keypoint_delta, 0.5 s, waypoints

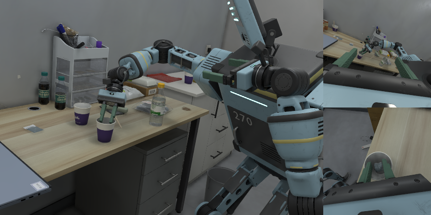R -161 456 1178, -7 77 -64, -99 0 12, 30. L 190 139 884, -68 7 73, 69 -28 67, 110. Camera 547, 4 30 95, 99 -14 0

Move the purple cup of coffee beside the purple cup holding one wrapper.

R500491500500499501500499501 L500500500
